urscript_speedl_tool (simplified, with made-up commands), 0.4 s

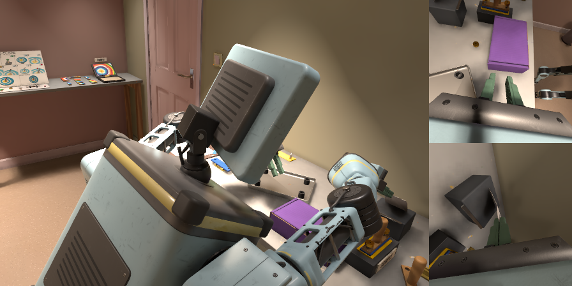R 618 544 872, 84 52 13, 44 -81 38, 0. L 264 547 992, 39 74 -54, -83 2 -56, 23. Base. Camera 700, 2 40 91, 100 -5 0

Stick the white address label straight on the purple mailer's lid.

right: speedl(in_tool([-0.015, 0.082, -0.095, -0.01, -0.01, 0.00]), a=5)
right: rq_move(255)
left: speedl(in_tool([0.000, 0.000, 0.000, 0.00, 0.00, 0.00]), a=5)
left: rq_move(202)
set_base([0.000, 0.000, 0.000])
